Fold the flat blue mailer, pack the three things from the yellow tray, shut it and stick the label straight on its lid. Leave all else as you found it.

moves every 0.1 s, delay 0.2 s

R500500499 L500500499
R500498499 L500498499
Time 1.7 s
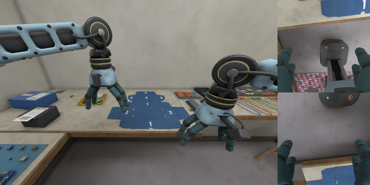C525 R551564302500600500401500513112t519434631i519566631m481566631r481434631e605516247 L471545323500600500599500487112t519566631i519434631m481434631r481566631e415508274 E507525

R500495499e500495501 L500495499e501496501
R500490499e500490501 L500490499e500490501
R499484499e500484501 L500484499e500484501
R499479499e500479501 L499479499e500479500
R500474499e499475501 L499474499e501476500
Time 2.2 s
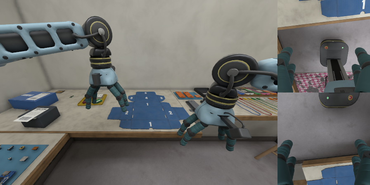C525 R552564301500600500401500513112t519434631i519566631m481566631r481434631e605516247 L471545323500600500599500487112t519566631i519434631m481434631r481566631e415508274 E507525

R500469499e499473500 L499469499e502474500
R500467499e499473500 L500468499e502473501
R500470499e499473501 L500470499e502473501
R500473499e499473501 L500473499e501474501
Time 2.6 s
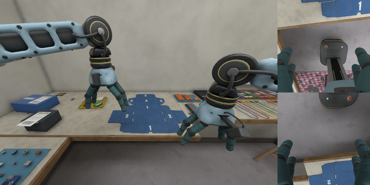C525 R552564301500600500401500513112t519434631i519566631m481566631r481434631e605515247 L471544323500600500599500487112t519566631i519434631m481434631r481566631e415508274 E507525

R499474499e499474501 L500474499e500474501
R499473499e499474501 L500473499e500474501
R499472499e500474501 L500472498e501474500
R500473499e500474501 L499473498e500474500
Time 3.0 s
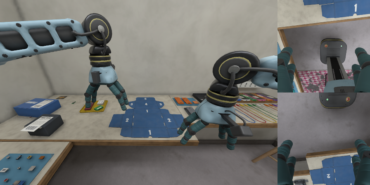C525 R552563301500600500401500513112t519434631i519566631m481566631r481434631e605515247 L471543323500600500599500487112t519566631i519434631m481434631r481566631e415508274 E507525

R500475499e500474501 L499475499e500474500
R500474499e500474500 L499474499e500474501
R500474499e500474501 L500474499e501474501
R500473499e500474500 L500473499e501474501
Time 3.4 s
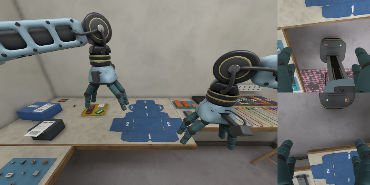C525 R551563301500600500401500513112t519434631i519566631m481566631r481434631e605515247 L471543323500600500599500487112t519566631i519434631m481434631r481566631e415508274 E507525

R500474499e500474501 L500474499e501474501
R500473499e500474501 L500473499e501474501
R499473499e499473501 L500473499e501474501
R499474499e500474501 L500474499e500474501
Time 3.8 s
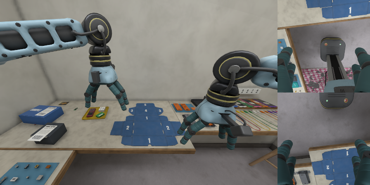C525 R552563301500600500401500513112t519434631i519566631m481566631r481434631e605515247 L471543323500600500599500487112t519566631i519434631m481434631r481566631e415508274 E507525

R499473499e500473501 L500473499e500474501
R500472499e500473500 L499472498e500473501
R500473499e500473500 L499473498e500473500
R500473498e500473500 L499473498e501473500
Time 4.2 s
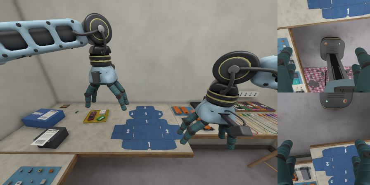C525 R551563302500600500401500513112t519434631i519566631m481566631r481434631e605515247 L471543323500600500599500487112t519566631i519434631m481434631r481566631e415508274 E507525

R500473498e500474501 L500473499e501474501
R500473499e500474501 L500473499e501474501
R500474499e500474501 L500474499e500474501
R500477499e500474501 L500477499e499474501
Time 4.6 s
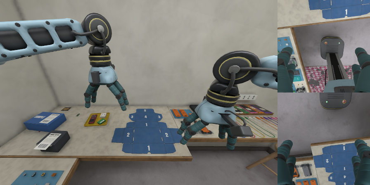C525 R551563301500600500401500513112t519434631i519566631m481566631r481434631e605515247 L471543323500600500599500487112t519566631i519434631m481434631r481566631e415508274 E507525

R499482499e501476501 L500482499e499477501
R499487499e500483501 L499487499e499484501
hold
hold
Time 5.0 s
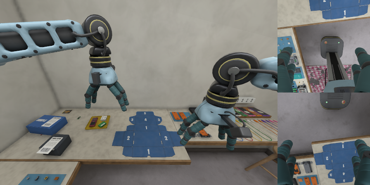C525 R551564301500600500401500513112t519434631i519566631m481566631r481434631e605515247 L471544323500600500599500487112t519566631i519434631m481434631r481566631e415508274 E507525

hold
hold
B504499501
L500499498 B512498503
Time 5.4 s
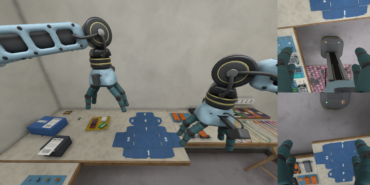C525 R551564302500600500401500513112t519434631i519566631m481566631r481434631e605515247 L471545323500600500599500487112t519566631i519434631m481434631r481566631e415508274 E507525

B522497506
B531497508
B539496510
B545495512
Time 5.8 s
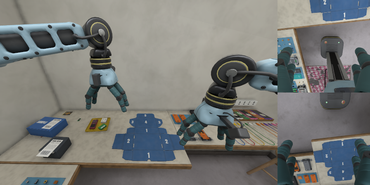C524 R551564302500600500401500513112t519434631i519566631m481566631r481434631e605516247 L471545323500600500599500487112t519566631i519434631m481434631r481566631e415509275 E507525

B550494514
R500499498 B553494515
B555493515
B555493514
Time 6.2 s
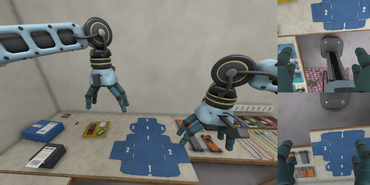C525 R551564302500600500401500513112t519434631i519566631m481566631r481434631e604515244 L471545323500600500599500487112t519566631i519434631m481434631r481566631e415508272 E507525

B554494514
B550495513
B545495512
B538495511
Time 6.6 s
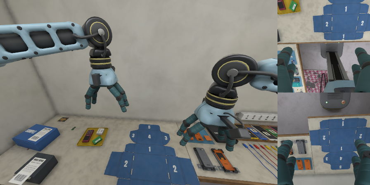C525 R551564301500600500401500513112t519434631i519566631m481566631r481434631e604515246 L471545323500600500599500487112t519566631i519434631m481434631r481566631e414508274 E507525

B531496509
B522497506
B513498503
hold
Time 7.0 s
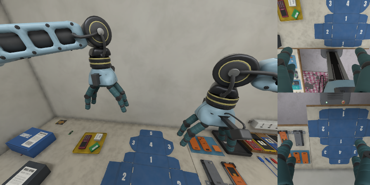C525 R551564301500600500401500513112t519434631i519566631m481566631r481434631e605515245 L471545322500600500599500487112t519566631i519434631m481434631r481566631e414508273 E507525

hold
hold
hold
hold
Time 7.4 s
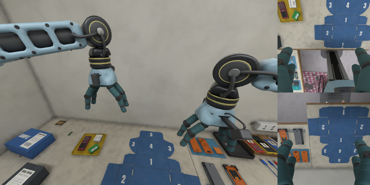C525 R551564301500600500401500513112t519434631i519566631m481566631r481434631e605515246 L471545322500600500599500487112t519566631i519434631m481434631r481566631e414508274 E507525

E500501
E508514
E523541
E542575
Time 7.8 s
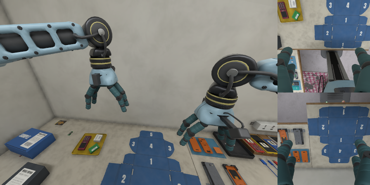C525 R551564301500600500401500513112t519434631i519566631m481566631r481434631e605515246 L471545323500600500599500487112t519566631i519434631m481434631r481566631e415508274 E507525

E557602
E564615
E560608
E546583
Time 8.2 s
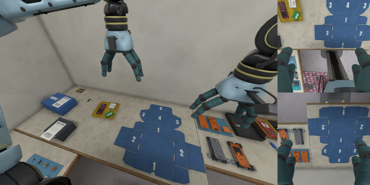C543 R564557294500600500405500530112t519434631i519566631m481566631r481434631e607508231 L488538329500600500595500470112t519566631i519434631m481434631r481566631e424501291 E517543

hold
hold
hold
hold
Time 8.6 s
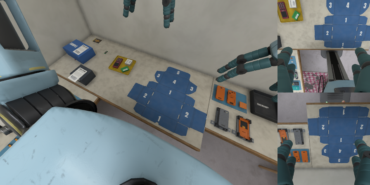C562 R574551286500600500412500547112t519434631i519566631m481566631r481434631e605502216 L507532334500600500588500453112t519566631i519434631m481434631r481566631e437495308 E528561

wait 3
Lt500501500i500499500m500499500r500501500
Lt500507497i500493497m500493497r500507497
Lt500517491i500483491m500483491r500517491
Lt500523485i500476485m500476485r500524485
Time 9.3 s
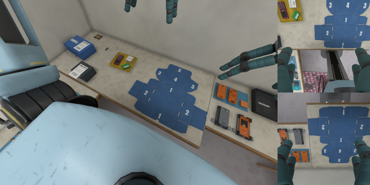C563 R575551285500600500412500548112t519434631i519566631m481566631r481434631e605502215 L508531334500600500588500452112t519567631i519433631m481433631r481567631e438495310 E529563

Lt500521485i500478484m500478484r500522484
hold
hold
hold
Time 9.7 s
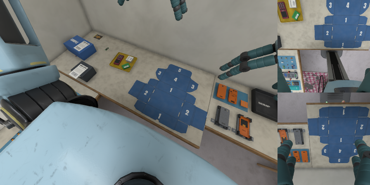C563 R575551285500600500412500548112t519434631i519566631m481566631r481434631e605502215 L508531334500600500588500452112t519592615i519410617m481410617r481590617e438495310 E529563

hold
Lr500501499
L503503497498500498500
L510510493494499494500
L520518488488498489500
L530525481481497483500
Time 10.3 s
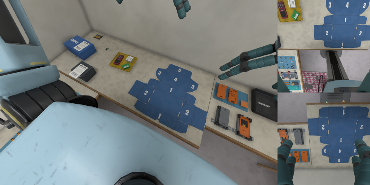C563 R575551285500600500412500548112t519434631i519566631m481566631r481434631e605502215 L508531334500600499588499452112t519595613i519407614m481407614r481593614e438495310 E529563

L540528474473494478500
L547527467465489474500
L552520464457481471500
L553510466448474471500e486551531
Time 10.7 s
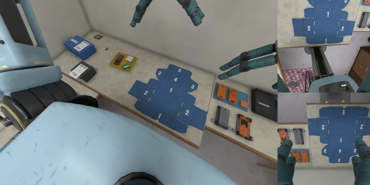C563 R575551285500600500412500548112t519434631i519566631m481566631r481434631e605502215 L518539328517597481587476457112t519595613i519407614m481407614r481593614e437500315 E529563

L551498476440466472500e481559529
L545490494432458476500e477565525
L536489520425450483500e472567517
L524500547418444491500e467568508
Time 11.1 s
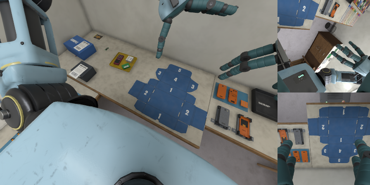C563 R575551285500600500412500548112t519434631i519566631m481566631r481434631e605502215 L537543316555563444578437505112t519595613i519407614m481407614r481593614e434515325 E529563

L508523571414441499500e464567499
L490554585412438508500
L472584588415438515500
L460602578424440522500
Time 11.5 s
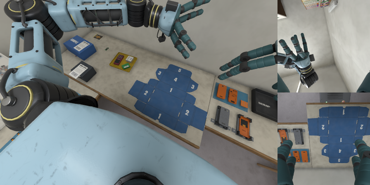C563 R575551285500600500412500548112t519434631i519566631m481566631r481434631e605502215 L549541328593504462538476590112t519595613i519407614m481407614r481593614e424537329 E529563

L452609560436446529500e481526487
L447609537443453535500e489517492
L439607510441460538500e491516493
L433595486435464533500e490511492
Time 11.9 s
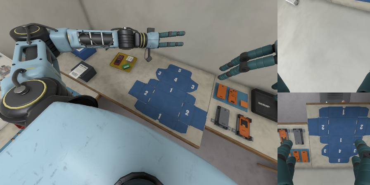C563 R575551285500600500412500548112t519434631i519566631m481566631r481434631e605502215 L536576359592527530460565565112t519595613i519407614m481407614r481593614e413551324 E529563

L434576468431464524500e488509490
L441554460432463515500
L451535457436463510500
L461520459442465508500
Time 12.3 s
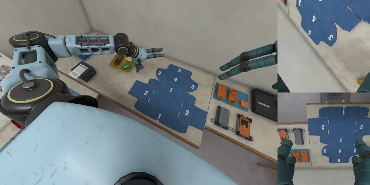C563 R575551285500600500412500548112t519434631i519566631m481566631r481434631e605502215 L514609356561577522424564486112t519595613i519407614m481407614r481593614e409555321 E529563

L469509462450470507500
L477503467458476506500
L483499473466481505500
L488497480475486504500
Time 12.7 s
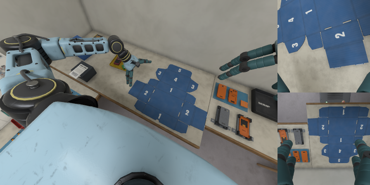C563 R575551285500600500412500548112t519434631i519566631m481566631r481434631e605502215 L502616343551585492436532430112t519595613i519407614m481407614r481593614e404555317 E529563

L492496487484492503500
L496497493492496501500
hold
hold
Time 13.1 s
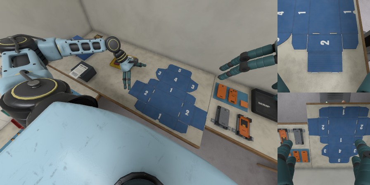C563 R575551285500600500412500548112t519434631i519566631m481566631r481434631e605502215 L496615335550582473451501413112t519595613i519407614m481407614r481593614e402555315 E529563

hold
hold
hold
L500499498
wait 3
R499500498
R496501499500498503500
R488504499500493508500
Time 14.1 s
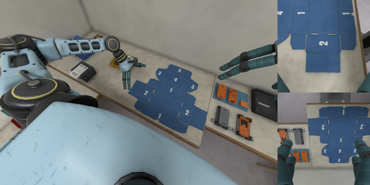C563 R575551285500600500412500548112t519434631i519566631m481566631r481434631e605502215 L496615335551582472452500412112t519595613i519407614m481407614r481593614e402555315 E529563

R479507500501488516500e507509503
R468509501502482523500e510513503
R459508501504478531500e512517504
R450504502508475538500e516523504
